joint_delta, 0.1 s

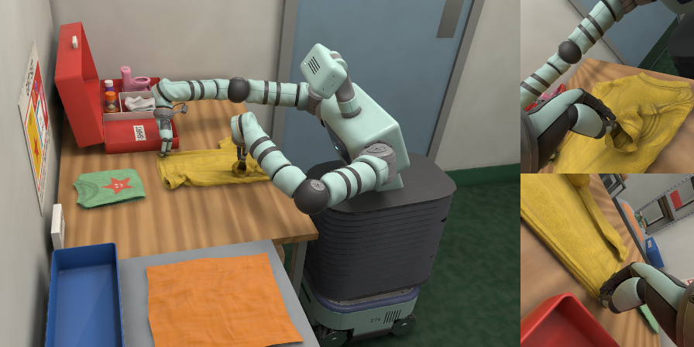R joints 113 45 -62 44 140 -90 -44, 764 -127 797, 19 0 -98, 1 100 0, 0, tips 13 36 103, 18 47 105, 3 47 104. L joints 109 57 -56 103 138 -83 -4, 531 17 837, -1 -4 -100, 16 99 -4, 0, tips 13 -37 103, 17 -48 105, 3 -47 104. Torso joints 31. Base. Camera 917 1317 1671, -27 -79 -55, -96 28 7

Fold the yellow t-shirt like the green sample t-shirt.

Rt501508497i499492497m500499499 L516476484491475504525500t501492497i500508497m500502499 B500500500
